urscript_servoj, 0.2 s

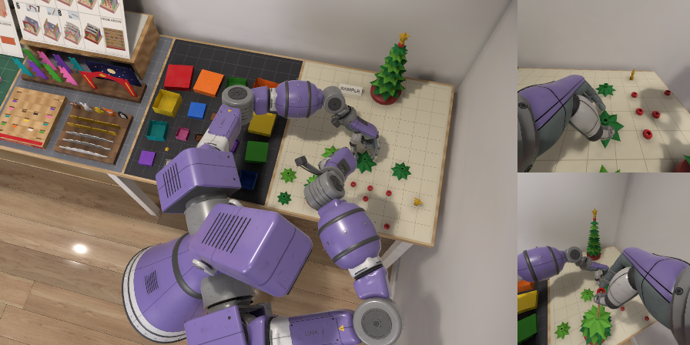R joints 137 15 -86 114 73 -63 98, 403 177 298, -16 43 -89, 94 35 0, 6, tips 16 30 125, 16 58 126, 7 44 68, -10 41 60. L joints 74 58 -51 80 106 -48 -4, 568 255 45, -14 -55 -82, -97 25 0, 22, tips 15 -21 124, 15 -73 125, 6 -43 74, -10 -40 66. Torso joints 392. Base. Camera 191 -259 1437, 2 37 -93, 96 -25 -8
servoj([2.3986, 0.2577, -1.4959, 1.9940, 1.2817, -1.0948, 1.7046]) # right
rq_move(240) # right
set_thumb([0.016, 0.030, 0.125]) # right
set_index([0.016, 0.058, 0.126]) # right
set_middle([0.007, 0.044, 0.068]) # right
set_ring([-0.010, 0.041, 0.060]) # right
servoj([1.2862, 1.0188, -0.8885, 1.3919, 1.8538, -0.8459, -0.0739]) # left
rq_move(197) # left
set_thumb([0.015, -0.021, 0.124]) # left
set_index([0.015, -0.073, 0.125]) # left
set_middle([0.006, -0.043, 0.074]) # left
set_ring([-0.010, -0.040, 0.066]) # left
set_torso([0.392])
set_base([0.000, 0.000, 0.0000])

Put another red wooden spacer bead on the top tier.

servoj([2.3322, 0.2559, -1.5447, 2.0310, 1.1725, -1.0769, 1.7538]) # right
rq_move(255) # right
set_thumb([0.017, 0.037, 0.124]) # right
set_index([0.017, 0.052, 0.125]) # right
set_middle([0.007, 0.044, 0.069]) # right
set_index([0.015, -0.072, 0.125]) # left
set_middle([0.006, -0.043, 0.073]) # left
